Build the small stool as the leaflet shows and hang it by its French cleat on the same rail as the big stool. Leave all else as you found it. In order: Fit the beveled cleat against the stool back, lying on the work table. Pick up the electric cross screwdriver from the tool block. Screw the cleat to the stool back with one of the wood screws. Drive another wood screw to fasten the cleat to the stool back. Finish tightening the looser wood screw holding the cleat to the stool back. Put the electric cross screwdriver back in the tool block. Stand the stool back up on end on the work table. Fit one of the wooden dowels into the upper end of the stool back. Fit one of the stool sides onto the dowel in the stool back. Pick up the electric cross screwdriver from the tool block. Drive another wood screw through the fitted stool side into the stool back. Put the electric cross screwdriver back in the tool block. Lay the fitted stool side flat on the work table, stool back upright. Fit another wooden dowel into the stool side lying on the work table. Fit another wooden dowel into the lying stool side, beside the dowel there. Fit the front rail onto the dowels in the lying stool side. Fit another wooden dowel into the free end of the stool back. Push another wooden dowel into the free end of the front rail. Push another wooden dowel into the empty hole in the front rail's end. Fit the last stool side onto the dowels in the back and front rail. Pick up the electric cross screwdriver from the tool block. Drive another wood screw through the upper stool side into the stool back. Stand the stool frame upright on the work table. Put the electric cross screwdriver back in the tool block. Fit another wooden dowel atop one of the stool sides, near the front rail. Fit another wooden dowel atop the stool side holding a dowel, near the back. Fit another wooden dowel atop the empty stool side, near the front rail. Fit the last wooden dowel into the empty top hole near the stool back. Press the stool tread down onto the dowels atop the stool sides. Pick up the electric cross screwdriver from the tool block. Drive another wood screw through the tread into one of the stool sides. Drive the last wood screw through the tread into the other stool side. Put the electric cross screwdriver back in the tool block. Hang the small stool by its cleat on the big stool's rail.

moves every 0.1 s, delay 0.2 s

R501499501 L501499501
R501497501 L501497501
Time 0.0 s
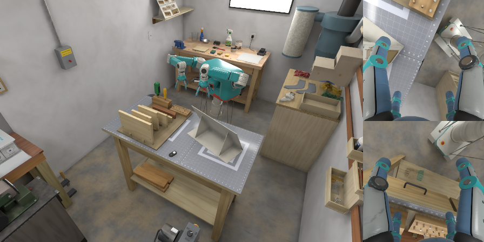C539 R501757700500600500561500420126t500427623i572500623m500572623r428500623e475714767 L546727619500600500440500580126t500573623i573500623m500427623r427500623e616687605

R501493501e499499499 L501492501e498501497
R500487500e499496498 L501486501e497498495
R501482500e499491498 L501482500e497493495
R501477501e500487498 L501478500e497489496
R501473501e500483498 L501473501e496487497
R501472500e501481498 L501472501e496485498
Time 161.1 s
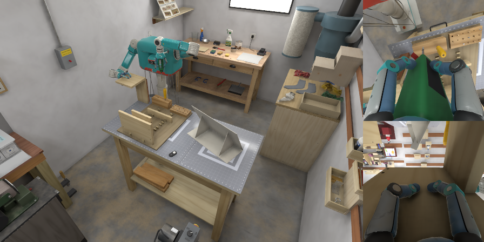C539 R384723672586498449535430562022t500483623i518500623m500518622r482500623e341748768 L454693680502600500600498497035t500523621i524500622m500474622r476500622e520646654

Ri458498460r542499457 L453474517501500500500i459498467r541498468e449485509
Ri458498460r542499457 L451475508i459498467r541498468e452488512
Ri458498460r542499457 L448476499i459498467r541498468e454491514
Ri458498460r542498457 L447476493i459498467r541498468
Ri458498460r542498457 L446476489i459498467r541498468
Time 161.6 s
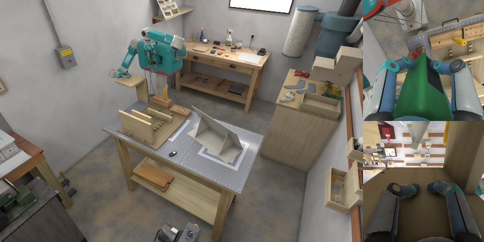C539 R383723672586498449535430562022t500483623i518500623m500518622r482500623e341748768 L428679691503600500600497497035t500523621i524500622m500474622r476500622e490636658

Ri458498460r542498457 L449479488i459498467r541498468
Ri458498460r542498457 L457487489i459498467r541498468
Ri458498460r542498457 L469494492i459498467r541498468
Ri458498460r542498457 L486497496i459498467r541498468
Ri458498460r542498457 L497497499i459498467r541498468
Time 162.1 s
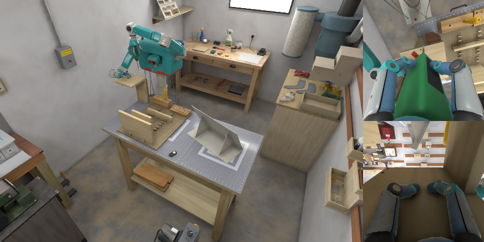C539 R383723672586498449535430562022t500483623i518500623m500518622r482500623e341748768 L400670685503600501600497497035t500523621i524500622m500474622r476500622e466635668

Ri458498460r542498457 L502497501500500500500i459498467r541498468
Ri458498460r542498457 Li459498467r541498468
Ri458498460r542498457 Li459498467r541498468
Ri458498460r542498457 L500500501i459498467r541498468
Rt500528482i458498460r542498457 L499504500i459498467r541498468
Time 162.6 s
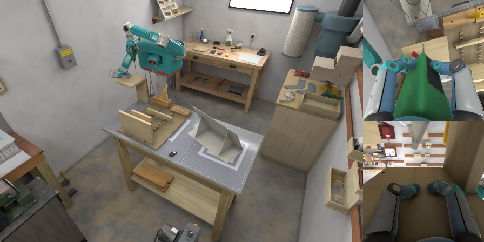C539 R383723672586498449535430562022t500483623i518500623m500518622r482500623e341748768 L397669684504600501600496497035t500523621i524500622m500474622r476500622e463635670

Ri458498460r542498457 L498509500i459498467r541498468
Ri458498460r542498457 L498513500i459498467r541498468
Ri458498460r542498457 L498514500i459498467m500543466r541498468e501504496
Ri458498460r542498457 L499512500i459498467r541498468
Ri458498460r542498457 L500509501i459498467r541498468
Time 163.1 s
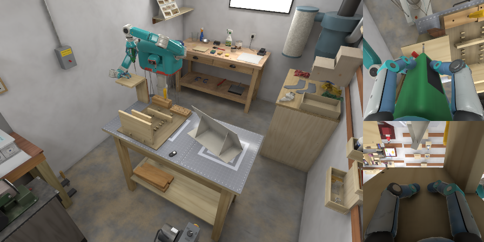C539 R383723672586498449535430562022t500483623i518500623m500518622r482500623e341748768 L396674683503600501600497497035t500523621i524500622m500474622r476500622e462638668

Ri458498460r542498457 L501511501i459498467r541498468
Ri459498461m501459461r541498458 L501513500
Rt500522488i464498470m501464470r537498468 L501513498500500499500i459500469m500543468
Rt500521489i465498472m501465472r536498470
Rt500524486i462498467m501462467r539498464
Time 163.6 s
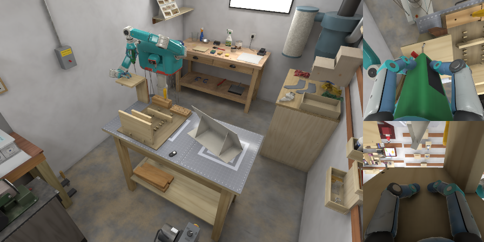C539 R384722673586498449535430562022t500483623i518500623m500518622r482500623e341748768 L395676684502600501600498497035t500523621i524500621m500474622r476500621e463638667

Rt500528482i459498462m501460462r541498459
Ri460498462m501460462r541498459
Rt500522488i464498471m501464471r536498469
Rt500524486i462498467m501462467r539498465 L501501501
Rt500528483i459498462m501460462r541498460 L501504502
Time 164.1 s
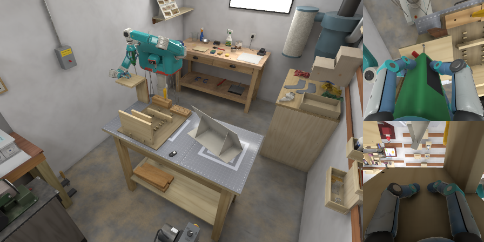C539 R383723672586498449535430562022t500483623i518500623m500518622r483500623e341748768 L395680683503600501600497497035t500523621i524500621m500474622r476500621e463640666

Rt500529481i458498459m501459459r542498457 L501506501
Rt500527483i460498463m501460463r540498461 L500508500
Rt500521489i465497472m501465472r536498470 L500509499
Ri465497472m501465472r536498470
Rt500525485i462498467m501462467r539498464
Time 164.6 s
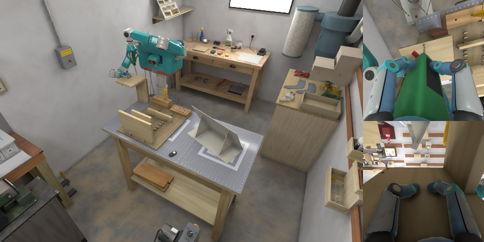C539 R384723673586498449535430562022t500483623i518500623m500518622r483500623e341748768 L395680683503600501600497497035t500522621i524500621m500474622r476500621e463640666

Rt500528482i459498462m501460462r541498460 L500510499
Rt500523487i464497470m501464470r537498468
Rt500520489i466497474m501467474r534497472
Ri466497474m501467474r534497472
Rt500523486i463497469m501463469r537498467
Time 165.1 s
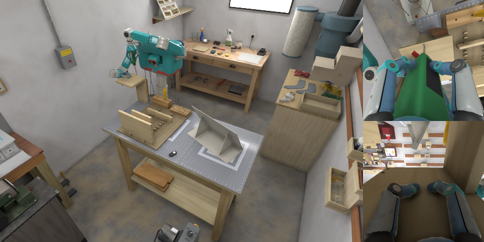C539 R384722673586498449536430562022t500483623i518500623m500518622r482500623e341748768 L395680683503600501600497497035t500522620i524500621m500474622r476500621e463640666

Rt500522488i465497472m501465472r536497470
Rt500525485i462498467m501462467r539498465 L500508500
Rt500524486i462498468m501463468r538498466 L500509499
Rt500520489i466497474m501467474r534497472
Ri466497474m501467474r534497472 L501509499
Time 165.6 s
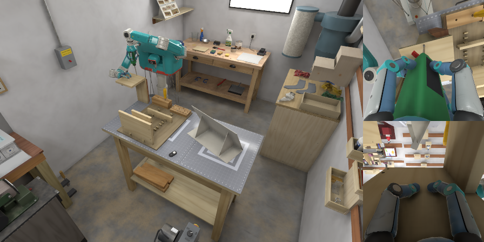C539 R384722673586498449536430562022t500483623i518500623m500518622r482500623e341748768 L395681684503600501600497498035t500522620i524500621m500474622r476500621e463640666

Rt500522488i465497472m501465472r536497470
Rt500525485i462498467m501462467r539498465 L500509499
Ri462497468m501463468r538498466 L500509499
Rt500520489i466497474m501467474r534497472
Ri466497474m501467474r534497472 L500509500
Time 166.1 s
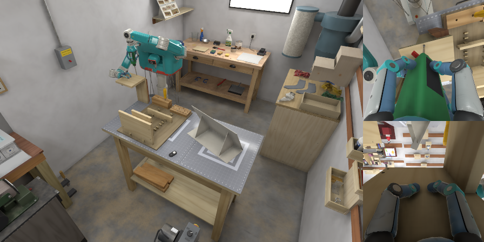C539 R384722673586498449536430562022t500483623i518500623m500518622r482500623e341748768 L395681683503600501600497498035t500522620i524500621m500474622r476500621e463640666

Rt500524486i463497469m501464469r537497467 L500509500
Rt500527483i461498464m501461465r540498462 L501509499
Rt500522488i465497473m501466473r535497471 L501509499
Rt500520489i466497474m501467475r534497472 L500509499
Ri466497474m501467475r534497472 L500509499
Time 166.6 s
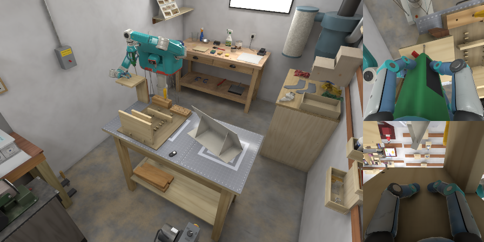C539 R384722673586498449536430562022t500483623i518500623m500518622r482500623e341748768 L395682684503600501600497498035t500522620i524500621m500474622r476500621e463641665

Rt500524486i463497469m501464470r537497467 L501509499
Rt500527483i461498464m501461465r540498462 L501510499
Rt500526484i461497466m501462466r539498464
Rt500520489i466497474m501467475r534497472
Ri466497474m501467475r534497472
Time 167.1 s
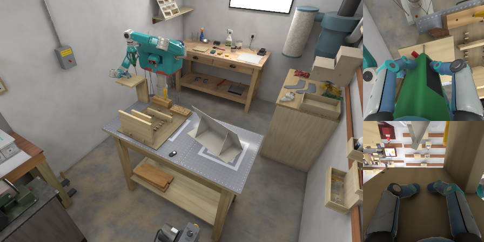C539 R384722673586498449536430562022t500483623i518500623m500518622r482500623e341748768 L395682683502600501600498498035t500522620i524500621m500474622r476500621e463641665

Rt500522488i465497472m501465473r536497470 L500509499
Rt500525485i462497467m501462468r538497465 L500510500
Rt500521489i466497474m501467475r534497472
Ri466497474m501467475r534497472
Ri466497474m501467475r534497472 L501509499
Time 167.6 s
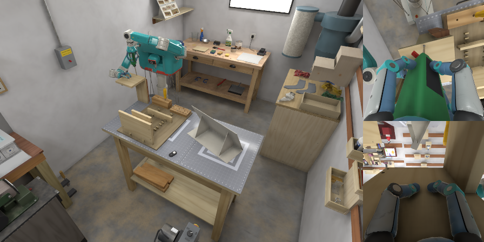C539 R384722673586498449536430562022t500483623i518500623m500518622r482500623e341748768 L395683683502600501600498498035t500522620i524500621m500474622r476500621e463641665

Ri466497474m501467475r534497472 L501510499
Ri466497474m501467475r534497472
Ri466497474m501467475r534497472
Ri466497474m501467475r534497472
Ri466497474m501467475r534497472
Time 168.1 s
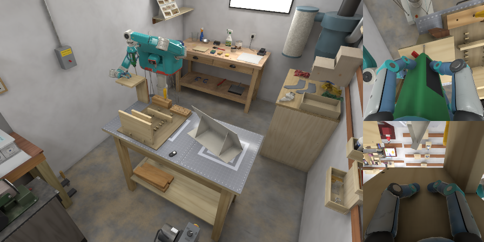C539 R384722673586498449536430562022t500482623i518500623m500518622r482500623e341748768 L395683684502600501600498498035t500522620i524500621m500474622r476500621e463641665

Ri466497474m501467475r534497472 L500510499
Ri466497474m501467475r534497472
Ri466497474m501467475r534497472
Ri466497474m501467475r534497472
Rt500521488i466497474m501467475r534497472
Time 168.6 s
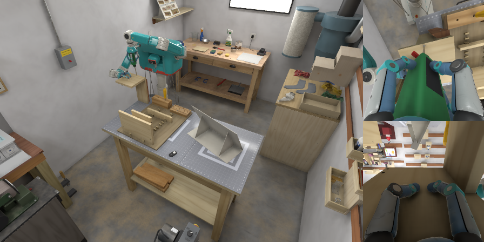C539 R384722673586498449536430562022t500482623i518500623m500518622r482500623e341748768 L395684684502600501600498498035t500522620i524500621m500474622r476500621e463641665

Ri466497474m501467475r534497472
Ri466497474m501467475r534497472
Ri466497474m501467475r534497472
Ri466497474m501467475r534497472
Ri466497474m501467475r534497472 L501509499
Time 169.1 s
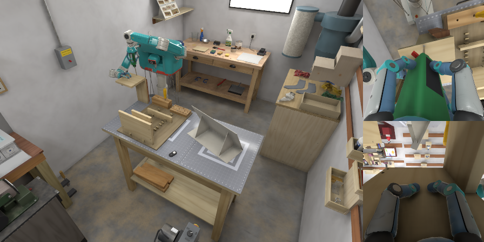C539 R384722673586498449536430562022t500482623i518500623m500518622r482500623e341748768 L395684683503600501600497499035t500522620i524500621m500474622r476500621e463641665

Ri466497474m501467475r534497472 L501510499
Ri466497474m501467475r534497473
Ri466497474m501467475r534497473
Ri466497474m501467475r534497473
Ri466497474m501467475r534497473
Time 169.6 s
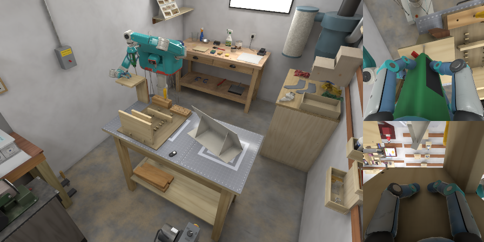C539 R384722673586498449536430562022t500482623i518500623m500518622r482500623e341748768 L396684683502600501600498499035t500522620i524500621m500474622r476500621e463641665

Ri466497474m501467475r534497473
Ri466497474m501467475r534497473
Ri466497474m501467475r534497473
Ri466497474m501467475r534497473
Ri466497474m501467475r534497473
Ri466497474m501467475r534497473
Ri466497474m501467475r534497473 L500509500
Ri466497474m501467476r534497473 L500501500
Ri466497474m501467476r534497473 L502491500
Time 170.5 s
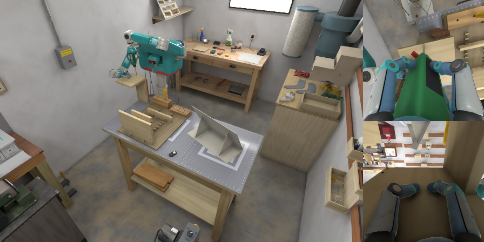C539 R384722673586498449536430562022t500482623i518500623m500518622r482500623e341748768 L395684683502600501600498499035t500522620i524500621m500474622r476500621e463641665

Ri466496474m501467476r534497473 L515484502499504500500
Rt500525485i463497469m501464471r537497468 L532481505499507501500
Rt500528482i460497464m501461466r539497463 L548487508499509502500
Rt500530479i458497459m501459461r542498458 L555497508500510501500
Rt500529481i459497462m501460464r540497461 L552510502500510501500e546504482
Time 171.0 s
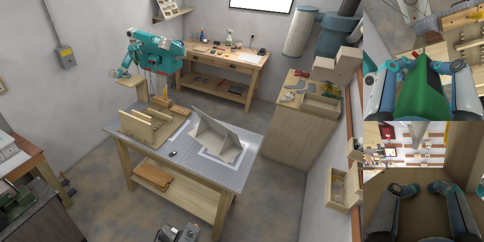C539 R383723672586498449535430562022t500483623i518500623m500518622r482500623e341748768 L404679684502600500600497492035t500523621i524500621m500474622r476500621e468639663

Rt500522488i464497472m501465473r536497470 L544521495500510501500e543511483
Ri465497472m501466474r535497471 L536533488500510500500e537520482
R501498501500500500500t500526484i462497467m501463469r538497466 L530541483500510500500e532526482
R499490498503500498500t500529481i459497462m501460464r541497461 L526547480499510501500e531530483
R496482495508500495500t500525485i463497469m501464471r537497468 L525549479499510501500e531531486
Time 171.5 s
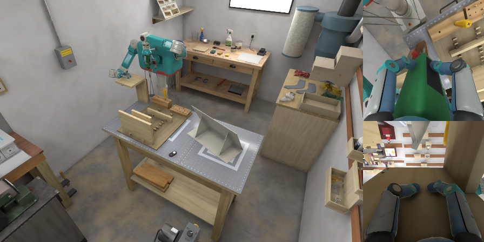C539 R383723672586498449535430562022t500483623i518500623m500518622r482500623e341748768 L428691682500600499596499473035t500523621i524500621m500474622r476500621e492644653

R491482491514500490500t500523486i463497470m501464471r537497468 L524549478500511501500e531531490
R488492488519500486500t500526483i460497465m501461466r540497463 L523548479500510501500e531529493
R487499486522499484500t500530479i458497459m501459461r542498458 L520544484499508501500
R487502486523499484500i458497460m501459461r542498458 L514537489499506501500
R488506488523500484500t500528481i458497460m501459461r542498458 L507522495
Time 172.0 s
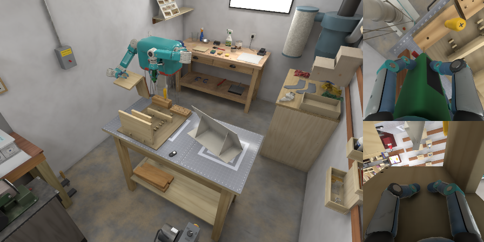C539 R379719667586499449525413542021t500483623i518500623m500518622r482500623e338744764 L441718670498600499590501456035t500523621i524500621m500474622r476500621e509660647

R488509489523501484500i458497459m501459461r542498458 L502507500
R489511491523500484500i458497459m501459461r542498458
R491513492523500484500i458497459m501459461r542498458
R493516494523500484500i458497459m501459461r542498458
R494518495523500484500i458497459m501459461r542498458
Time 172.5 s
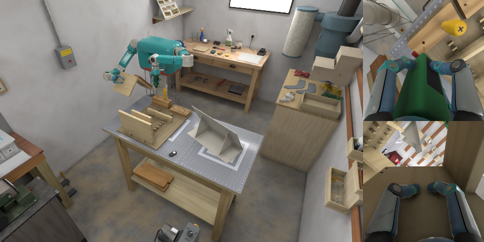C539 R372725660586499448499400501021t500483623i518500623m500518622r482500623e336740759 L443727668497600498588502452035t500523621i524500621m500474622r476500621e513667646

R495519498524500483500i458497459m501459461r542498458
R496520500524500483500i458497459m501459461r542498458e500500501
R498522503524500484500i458497459m501459461r542498458
R499523505524500484500i458497459m501459461r542498458
R501524508524500484500i458497459m501459461r542498458
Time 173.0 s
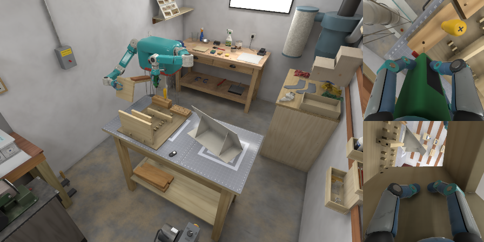C539 R369737658585499447474412460021t500483623i518500623m500518622r482500623e337740758 L443727668497600498588502452035t500523621i524500621m500474622r476500621e513667646

R502524510524500484500i458497459m501459461r542498458
R503524513524500484500i458497459m501459461r542498458
R505523515523500484500i458497459m501459461r542498458
R507521518523500484500i458497459m501459461r542498458
R509518520524500484500i458497459m501459461r542498458e499507518
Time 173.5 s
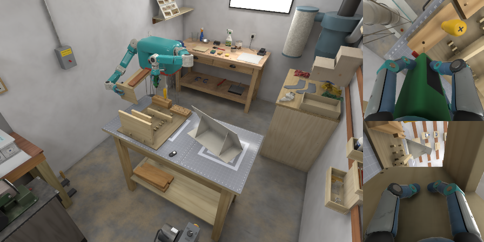C539 R370751662584500446455447428021t500483623i518500623m500518622r482500623e338743762 L443727668497600498588502452035t500523621i524500621m500474622r476500621e513667646

R510517522524500484500i458497459m501459461r542498458e497507520
R511516525523499484500i458497459m501459461r542498458
R512516528523499484500i458497459m501459461r542498458
R513515529523500485500i458497459m501459461r542498458
R515515530523500485500i458497459m501459461r542498458
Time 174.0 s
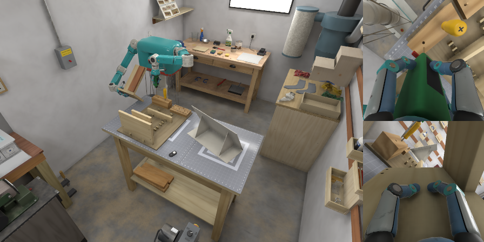C539 R374763674585501447447495415021t500483623i518500623m500518622r482500623e337748772 L443727668497600498588502452035t500523621i524500621m500474622r476500621e513667646

R516514532523500484500i458497459m501459461r542498458
R516511533523500484500i458497459m501459461r542498458
R516507534522499485500t500524485i461497465m501463468r539497465e496500529
R516504532520499487500t500523487i463497468m501464471r537497468e495497527
R514502529517500488500t500526483i460497463m501462466r540497463e497497524
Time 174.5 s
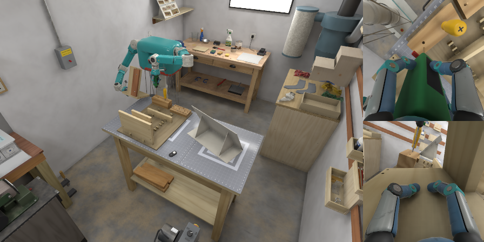C539 R382771690585503447452546425022t500483623i518500623m500518622r482500623e337751788 L443727668497600498588502452035t500523621i524500621m500474622r476500621e513667646

R511499522512500491500t500530479i458497458m501459461r542497458e499499518
R507498514507500494500t500530479i458497458m501459461r541497458
R504498507t500529480i458497458m501459461r541497458
R502497503499499498500i458497458m501459461r542497458
R501497501i458497459m501459462r541497459
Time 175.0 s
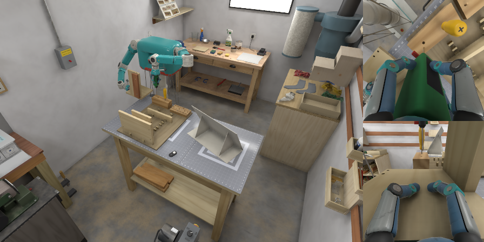C539 R387773702585504448460571441022t500482623i518500623m500518622r483500623e334749799 L443727668497600498588502452035t500523621i524500621m500474622r476500621e513667646

Ri458497459m501459462r541497459
Ri458497459m501459462r541497459
Ri458497459m501459462r541497459 L502501502
Ri458497459m501459462r541497459 L503504502
Ri458497459m501459462r541497459 L504508503
